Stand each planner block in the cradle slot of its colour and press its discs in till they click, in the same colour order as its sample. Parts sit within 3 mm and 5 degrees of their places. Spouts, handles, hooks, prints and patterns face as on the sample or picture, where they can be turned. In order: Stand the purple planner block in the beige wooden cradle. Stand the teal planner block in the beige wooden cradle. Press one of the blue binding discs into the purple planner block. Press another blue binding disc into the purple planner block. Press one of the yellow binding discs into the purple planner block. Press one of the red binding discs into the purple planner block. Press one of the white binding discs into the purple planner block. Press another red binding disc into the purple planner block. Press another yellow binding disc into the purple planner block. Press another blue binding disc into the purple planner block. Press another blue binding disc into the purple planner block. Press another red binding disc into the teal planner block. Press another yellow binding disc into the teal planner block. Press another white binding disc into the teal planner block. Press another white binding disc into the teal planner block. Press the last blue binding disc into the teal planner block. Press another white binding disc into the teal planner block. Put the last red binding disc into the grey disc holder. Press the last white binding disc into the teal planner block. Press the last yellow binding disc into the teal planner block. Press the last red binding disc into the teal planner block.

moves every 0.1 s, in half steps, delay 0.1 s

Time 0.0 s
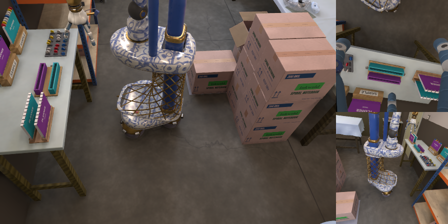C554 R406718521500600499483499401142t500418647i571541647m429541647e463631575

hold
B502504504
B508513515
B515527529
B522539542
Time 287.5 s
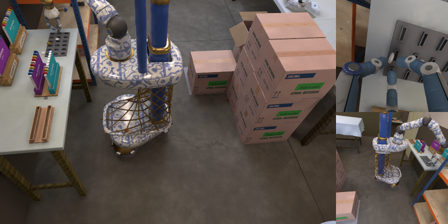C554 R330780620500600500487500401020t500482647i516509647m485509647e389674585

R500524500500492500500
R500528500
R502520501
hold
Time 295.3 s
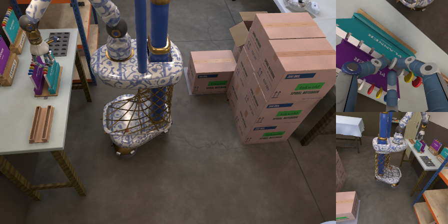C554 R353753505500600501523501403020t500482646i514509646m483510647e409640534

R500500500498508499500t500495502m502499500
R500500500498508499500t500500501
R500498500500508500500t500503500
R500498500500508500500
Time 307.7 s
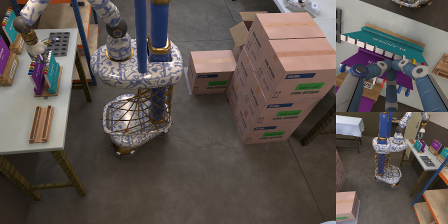C554 R352747504500599516491516402000t500491646i506504647m493503647e410640529

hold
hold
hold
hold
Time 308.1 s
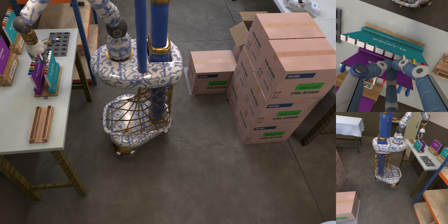C554 R352747504500599516491516402000t500491646i506504647m493503647e410640529

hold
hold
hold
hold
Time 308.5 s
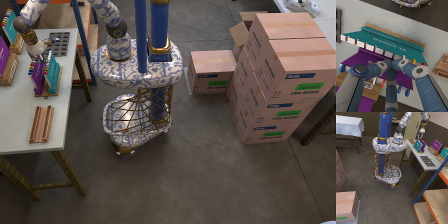C554 R352747504500599516491516402000t500491646i506504647m493503647e410640529

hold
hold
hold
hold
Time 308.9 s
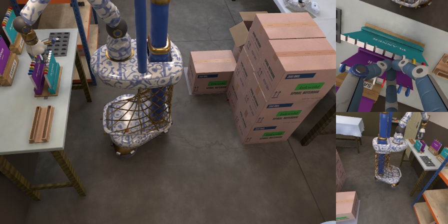C554 R352747504500599516491516402000t500491646i506504647m493503647e410640529

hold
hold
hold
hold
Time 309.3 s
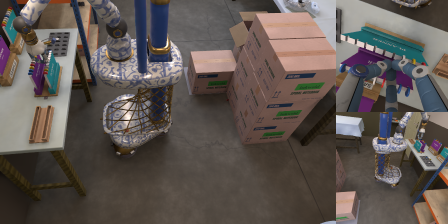C554 R352747504500599516491516402000t500491646i506504647m493503647e410640529

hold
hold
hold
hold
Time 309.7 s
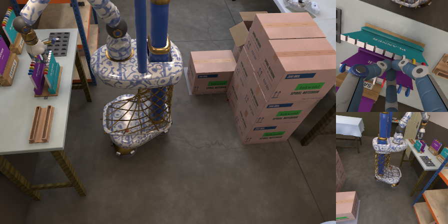C554 R352747504500599516491516402000t500491646i506504647m493503647e410640529

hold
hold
R490498517498502499500
R481498537496504500500t500500499i498499498m502499498
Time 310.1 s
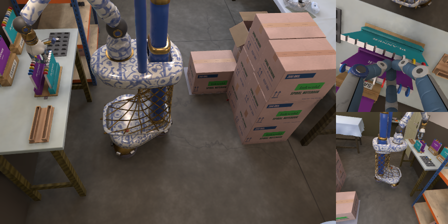C554 R352747504500599516491515402000t500491646i506504647m493503647e410640529

R466500563491508499500t500495500i504503500m496502500
R458500582488510500500t500493500i507505500m493504500
R450500596488510500500i507505500m493504500
R449502602488510500500m496503500
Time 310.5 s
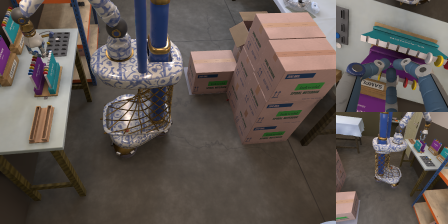C554 R345747518501600509486509401009t500486646i510507647m489505646e409640534

R446508603487512502500
R447518601487512502500i501500500
R451536594492512502500
R452554588497512501500i500499500m501501500
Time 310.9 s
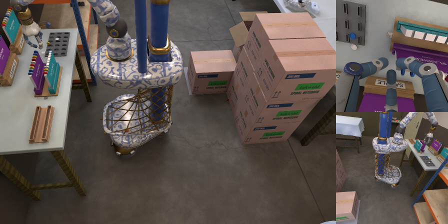C554 R334750539501600500477500403015t500484646i513509647m486507646e403643543

R456566581502512501500
R458574577502512501500
R460576574501512503500
R460576574501512503500
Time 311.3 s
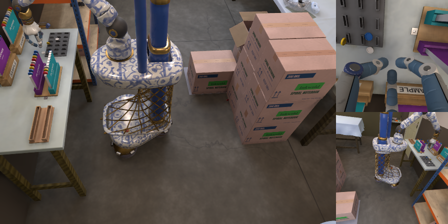C554 R325764556501600499469500405015t500484646i513508646m487508646e392652551

R464572567502512501500
R470566557502510501500
R479554536
R489542519
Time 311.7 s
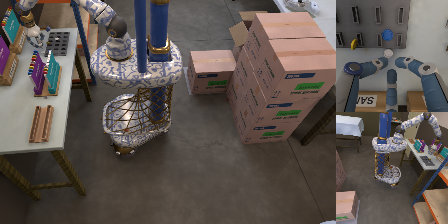C554 R318778569501600500462500408015t500484646i513508646m487508646e382665559

R495524504
hold
hold
hold
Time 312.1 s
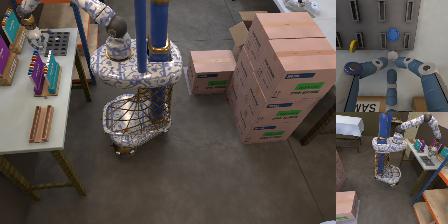C554 R317783571500600500462500408015t500484646i513508646m487508646e379669560

R500500500
hold
hold
hold
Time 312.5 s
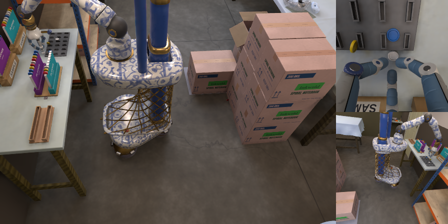C554 R317783571500600500462500408015t500484646i513508646m487508646e379669560

hold
hold
hold
hold
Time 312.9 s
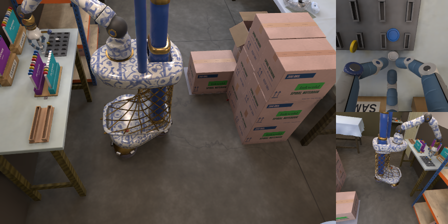C554 R317783571500600500462500408015t500484646i513508646m487508646e379669560

hold
hold
hold
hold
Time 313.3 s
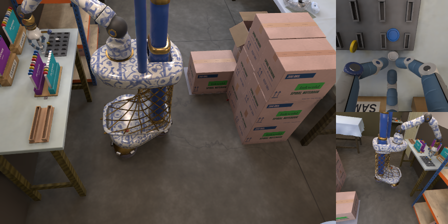C554 R317783571500600500462500408015t500484646i513508646m487508646e379669560

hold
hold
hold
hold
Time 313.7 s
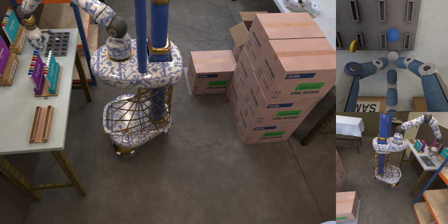C554 R317783571500600500462500408015t500484646i513508646m487508646e379669560

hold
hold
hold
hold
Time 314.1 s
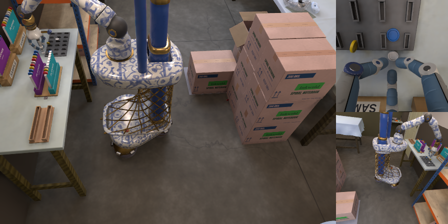C554 R317783571500600500462500408015t500484646i513508646m487508646e379669560

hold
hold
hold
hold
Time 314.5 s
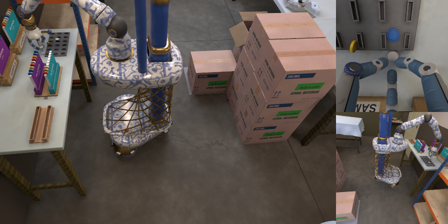C554 R317783571500600500462500408015t500484646i513508646m487508646e379669560

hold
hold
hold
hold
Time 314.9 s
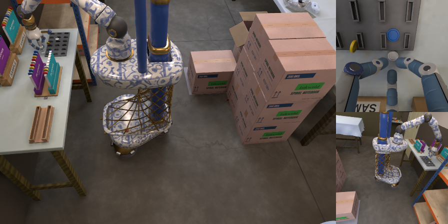C554 R317783571500600500462500408015t500484646i513508646m487508646e379669560

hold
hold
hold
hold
